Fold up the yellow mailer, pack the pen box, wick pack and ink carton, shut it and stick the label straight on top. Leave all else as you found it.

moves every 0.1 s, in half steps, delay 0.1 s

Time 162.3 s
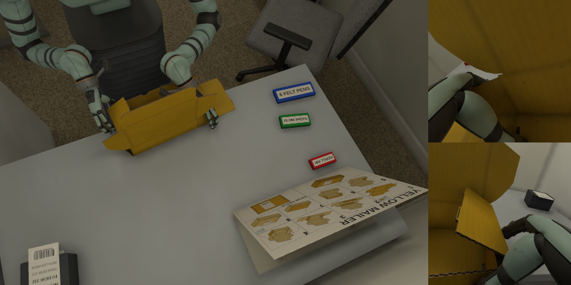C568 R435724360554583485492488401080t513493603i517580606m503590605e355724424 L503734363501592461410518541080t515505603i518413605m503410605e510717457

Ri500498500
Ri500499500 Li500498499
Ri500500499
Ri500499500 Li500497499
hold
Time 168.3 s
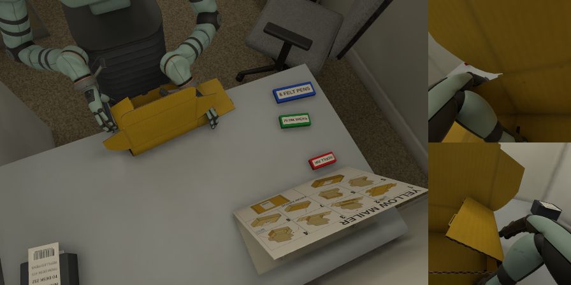C568 R436721359559580485506477403081t513493603i517582606m503590605e348721419 L503734363501592461410518541080t515504603i518411604m503411605e510717457

R511490503488484499500i501498501
R511494503491490500500i501497501
Ri501498501 Lm500499500
Ri501499500
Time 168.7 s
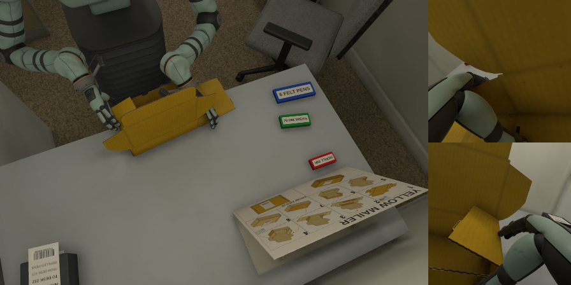C568 R438720360560579484514471405080t513493603i518582606m503590605e345719416 L503734363501592461410518541080t515504603i518411604m503410605e510717457

hold
Rt502501500
Ri500498500
Lm500501501
hold
Rt502501500
Ri500497501 Lm500501500
Ri500496501
hold
Rt503501500i499495501
hold
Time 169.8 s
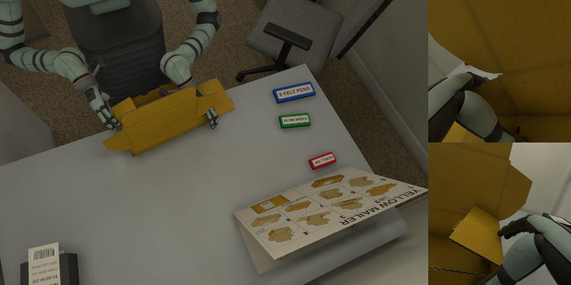C568 R438720360560578485514471405080t513493602i518581606m503590605e345719416 L503734363501592461410518541080t515504603i518411604m503411606e510717457

Lm500500499
Ri500495501
hold
hold
hold
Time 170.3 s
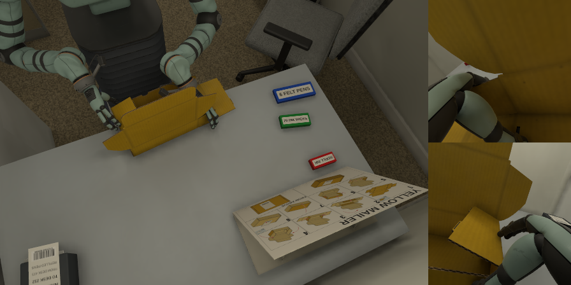C568 R438720360560578484514471405080t514493602i518581606m503590605e345719416 L503734363501592461410518541080t515504603i518411604m503410605e510717457

hold
hold
Lm500500501
hold
Ri499496501
hold
hold
Rt501501500 Lt494500500
Ri500497500
hold
Ri500498500
Lm500501500
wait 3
R507500501i500497501
R511500503
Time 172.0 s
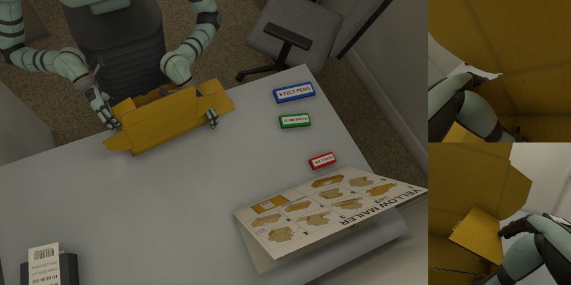C568 R438720360560578484514471405080t514493602i517582606m503590605e345719416 L503734363501592461410518541080t515504603i518411604m503411605e510717457

R513500504499502503500i500496501
R515500503499502507500
R515500503501502511500t500501501e527506491
R515500503505504513500e531506491 Lm500500499
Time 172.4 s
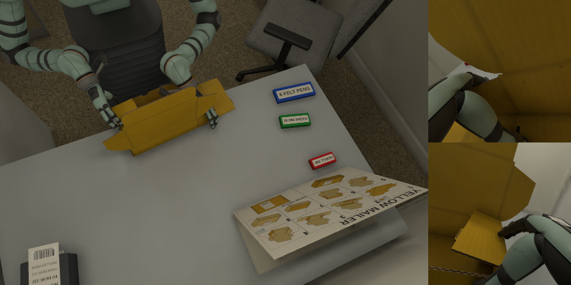C568 R440720361556581483513471405081t514493602i517582606m503590605e349721416 L503734363501592461410518541080t515504604i518411604m503411605e510717457

R515502503504504516500
R515504503505504518500t501501500i501497500
R514508502506502520500m502497501
R513508500505502518500i500498500m503496501
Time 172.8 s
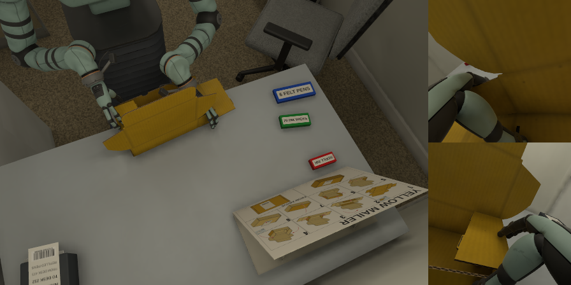C568 R441720362545587482512474404081t514493602i518581606m501593604e357722416 L503734363501592461410518541080t515504604i518411604m503411604e510717457

R511508499504500512500i500496501m503495501 Lm500500501
Rm504493501 Lt494501499
Rm504492502 Li500501500
hold
